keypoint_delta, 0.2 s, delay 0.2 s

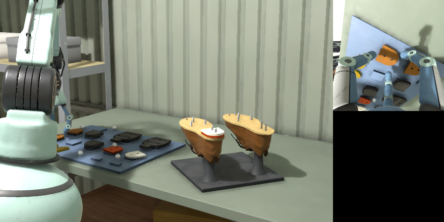R -411 461 1721, 0 100 1, 64 -1 77, 63, tips 0 -40 146, 34 20 147, -34 20 147. Base. Camera 1295, 0 23 97, 100 1 0

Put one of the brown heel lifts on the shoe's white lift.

R500523499498501497503501503t500501500i500499500m500500500
